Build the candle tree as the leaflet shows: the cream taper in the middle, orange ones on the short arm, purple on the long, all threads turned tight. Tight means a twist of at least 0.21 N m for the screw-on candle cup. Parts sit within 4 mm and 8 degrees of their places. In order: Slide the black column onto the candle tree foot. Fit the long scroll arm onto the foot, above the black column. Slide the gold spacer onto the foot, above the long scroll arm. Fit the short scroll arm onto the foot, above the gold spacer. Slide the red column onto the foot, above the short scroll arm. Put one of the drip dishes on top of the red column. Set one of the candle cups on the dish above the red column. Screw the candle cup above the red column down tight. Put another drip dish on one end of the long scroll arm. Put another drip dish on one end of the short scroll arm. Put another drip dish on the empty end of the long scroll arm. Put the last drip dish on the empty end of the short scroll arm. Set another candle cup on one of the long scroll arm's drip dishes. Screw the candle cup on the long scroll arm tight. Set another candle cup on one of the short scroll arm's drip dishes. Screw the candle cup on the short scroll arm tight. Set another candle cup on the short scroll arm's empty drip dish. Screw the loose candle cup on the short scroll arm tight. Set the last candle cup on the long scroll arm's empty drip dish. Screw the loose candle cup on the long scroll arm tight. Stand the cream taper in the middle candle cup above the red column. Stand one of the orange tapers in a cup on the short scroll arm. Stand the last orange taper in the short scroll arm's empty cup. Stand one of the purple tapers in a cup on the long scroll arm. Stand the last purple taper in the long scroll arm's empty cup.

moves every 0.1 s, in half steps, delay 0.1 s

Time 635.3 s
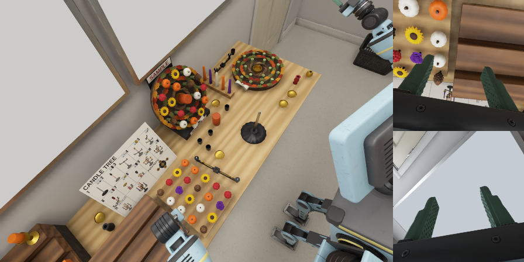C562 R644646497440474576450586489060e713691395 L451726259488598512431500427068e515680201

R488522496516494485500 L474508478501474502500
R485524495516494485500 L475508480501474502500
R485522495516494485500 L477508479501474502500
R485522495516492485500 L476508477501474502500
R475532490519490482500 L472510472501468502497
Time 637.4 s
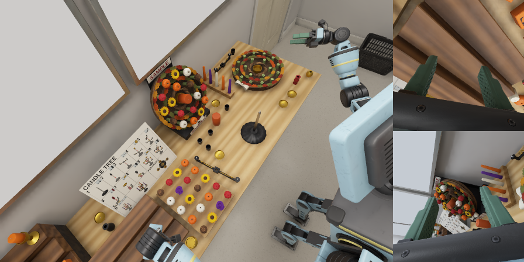C562 R605694476402511515517586548060e674724401 L434731244479598502489500401060e513682206

R503500501501502497500 L500500500
R506502504502504495500
R509502507503506492500
R514500509504510488500
R518498514507514484500
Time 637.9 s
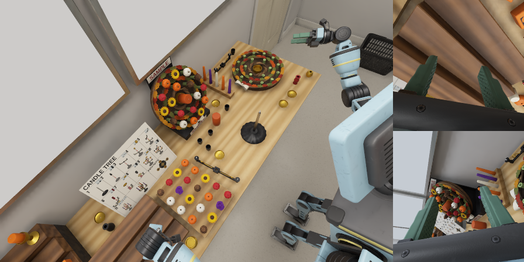C562 R606695477403515519523584549060e676724401 L434731244479598502489500401060e513682206

R524498517510516481500
R529496519511518479500
R535492523513522478500
R537488524517526476500e526486501
R540482525518528476500
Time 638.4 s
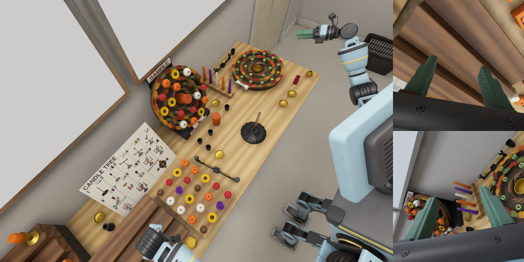C562 R614693482413530538547572551060e683720401 L434731244479598502489500401060e513682206

R542474526520530475500
R542466526525532475500
R542458526528534478500
R541450527530534482500e533474498
R536444527534532487500e532474498
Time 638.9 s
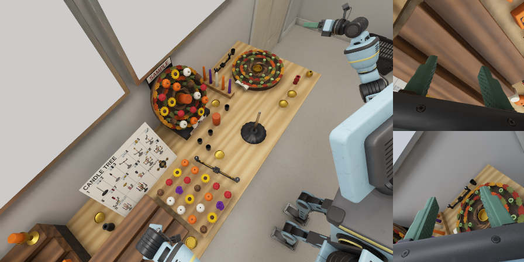C562 R626684490437534569576547546060e691715401 L434731244479598502489500401060e513682206

R531436524536530493500e525480497
R521432522539528500500e518484497
R514426520541524506500e511484500
R505430518542518507500e503490501
R494430513543512511500e496496501
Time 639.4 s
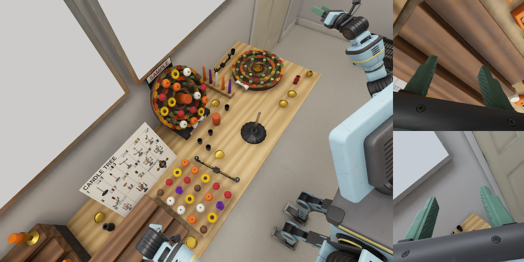C562 R632665496459506591587530538060e697709401 L434731244479598502489500401060e513682206

R482434509544504513500e491496504
R469440503544496513500e484502504
R457450495541488512500e479502506
R441464486539480506500e477502507
R427476479537474501500e473500508
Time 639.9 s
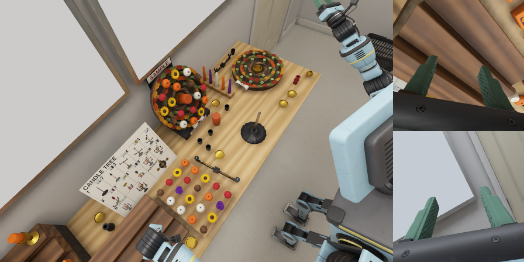C562 R624649497457465584583523551060e694708402 L434731244479598502489500401060e513682206

R416492471530468495500e469504508
R406506463525462488500e467502509
R400524459521460481500e469498508
R400542457514460475500e471494507
R401560455508460467500e470494505
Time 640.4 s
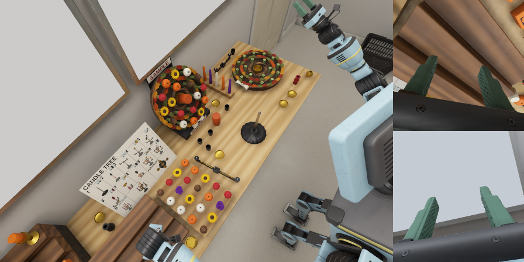C562 R599651487429454554561499579060e685708405 L434731244479598502489500401060e513682206

R406576457503462463500e470494505
R416588460497464458500e469490508
R428598464493468454500e474490504
R443602469487474451500e474488504
R456608474485480450500e475488503
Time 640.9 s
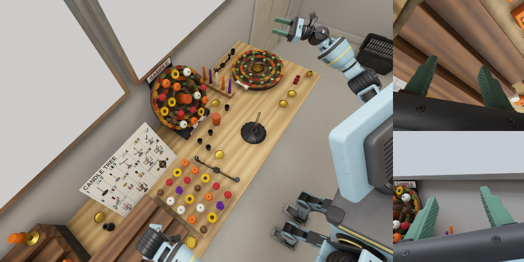C562 R576674476404488526528484595060e677706406 L434731244479598502489500401060e513682206

R473606480484486448500e478486504
R486602486482490449500e477486502
R498596490483494451500e477486502
R509588495484498453500e477486502
R516578498483502457500e481488501
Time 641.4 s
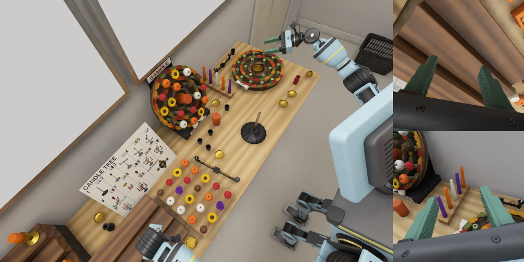C562 R571702472408537514511491599060e670702407 L434731244479598502489500401060e513682206

R522568500485506461500e486488501
R526558501488506464500e487490501
R526548501490506468500e487492499
R525540503491508471500
R523530504493508477500
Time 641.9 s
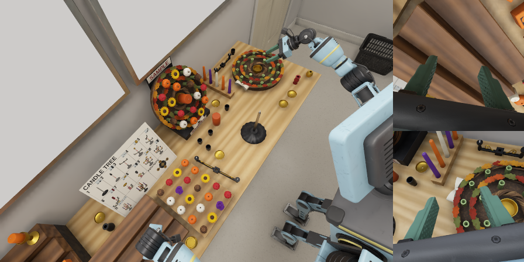C562 R578719472427567512515499599060e666700407 L434731244479598502489500401060e513682206

R520522503495506482500
R515516501497504486500
R509508501497504493500
hold
hold
